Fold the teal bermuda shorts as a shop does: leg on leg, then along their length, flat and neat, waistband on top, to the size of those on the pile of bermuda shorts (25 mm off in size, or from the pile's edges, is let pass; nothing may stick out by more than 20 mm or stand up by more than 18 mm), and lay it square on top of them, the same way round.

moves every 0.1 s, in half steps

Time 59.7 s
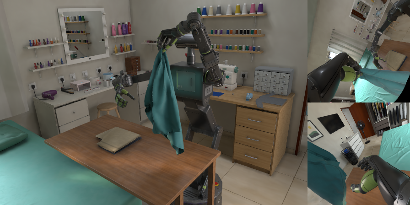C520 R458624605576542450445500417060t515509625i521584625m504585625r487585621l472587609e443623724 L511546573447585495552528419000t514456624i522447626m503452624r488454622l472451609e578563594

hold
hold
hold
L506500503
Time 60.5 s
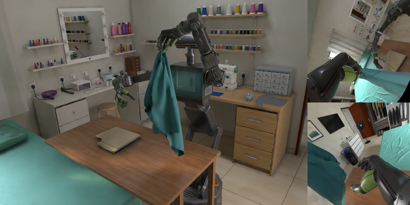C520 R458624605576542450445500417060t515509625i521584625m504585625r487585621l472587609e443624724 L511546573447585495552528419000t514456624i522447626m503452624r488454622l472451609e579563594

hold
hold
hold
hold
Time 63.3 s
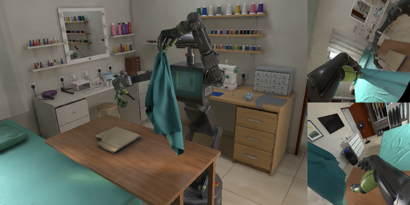C520 R458624605576542450445500417060t515509625i521584625m504585625r487585621l472587609e443624724 L511546573447585495552528419000t514456624i522447626m503452624r488454622l472451609e579563594

hold
hold
hold
hold
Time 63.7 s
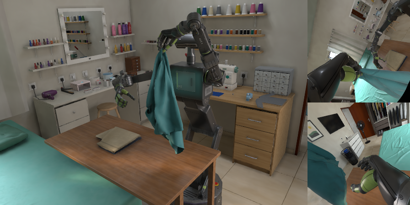C520 R458624605576542450445500417060t515509625i521584625m504585625r487585621l472587609e443624724 L511546573447585495552528419000t514456624i522447626m503452624r488454622l472451609e579563594

hold
hold
hold
hold
hold
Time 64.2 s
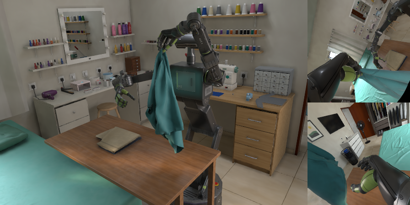C520 R458624605576542450445500417060t515509625i521584625m504585625r487585621l472587609e443624724 L511546573447585495552528419000t514456624i522447626m503452624r488454622l472451609e579563594

L505500507498502500500
R504496500500498500500
R504494498500494500500 L507498509496506502500
R504492496500492502500 L507498509492508501500
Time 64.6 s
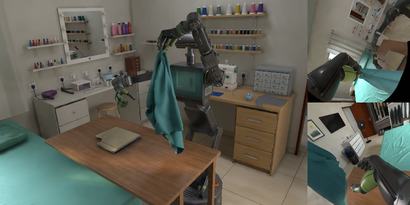C520 R458624605577542452447500415060t515509625i521584625m504585625r487585621l472587609e443624724 L511546574447584495549526417000t514456624i522447626m503452624r488454622l472451609e579564594

R505492494500490502500 L509498513490510501500
R503490494500488502500 L509500515488512503500
R503490494500488500500 L511500515488514503500
R505488492500488500500 L511500515486516503500
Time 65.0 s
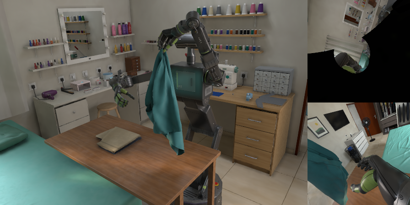C520 R459623604580542458454500411060t515509625i521584625m504585625r487585621l472587609e443624719 L512547576445583492541519411000t515456624i522447626m503452624r488454622l472451609e578564594

R507488493500486502500 L510498517486516503500
R507488495502486502500 L508498517486514501500
R505490494502486502500 L511498515486514501500
R505490494500486502500 L510498517486514503500
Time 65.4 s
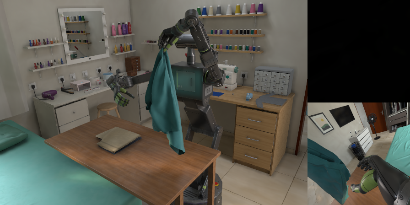C520 R459621603583544466463500407060t515509625i521584625m504585625r487585621l472587609e443624713 L513546579444582490532510406000t515456624i522447626m503452624r488454622l472451609e578562595

R505490492500488502500 L510500517486516503500
R505488492500488500500 L511500515486516501500
R505488492500486500500 L509498515488514501500
R507490495500486502500 L511498515488514503500
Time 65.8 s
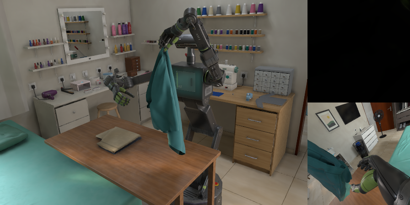C520 R460619601586544476473500404060t515509625i521584625m504585625r487585621l472587609e444623707 L514546582442580488520500402000t515456624i522447626m503452624r488454622l472451609e578561595

R507490493500488502500 L510498517486514503500
R507488493500488502500 L511498515486514503500
R505488492500486502500 L511498515486516503500e512490505
R505488494500486502500 L509500515486516503500e514488503
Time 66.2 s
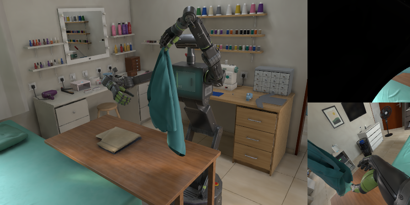C520 R461617600588545484483499401060t515509625i521584625m504585625r487585621l472587609e445622700 L515547584439578486509489401000t515455624i522447626m503452624r488454622l472451609e581560595

R505490494502486502500 L509498515486514503500e510490505
R505490494502486502500 L508498517486514503500e506492505
R507490493500488500500 L510498517488514501500e505492507
R507490495500488500500 L509498515488514501500e505492507
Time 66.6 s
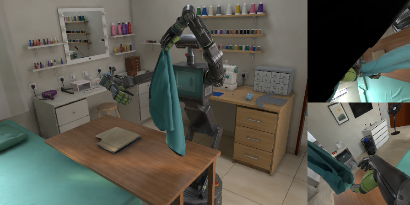C520 R461615598589546493493500400060t515509625i521584625m504585625r487585621l472587609e447619693 L516547587437576485499480402000t515455624i522447626m503452624r488454622l472451609e584558596

R504490496500490502500 L507498511490512501500e503494506
R504492496500492502500e513494469 L507498511492510501500e501496506
R504494498500494500500e513502473 L507498509494506501500
R504498500e510508479 L505498507496504502500
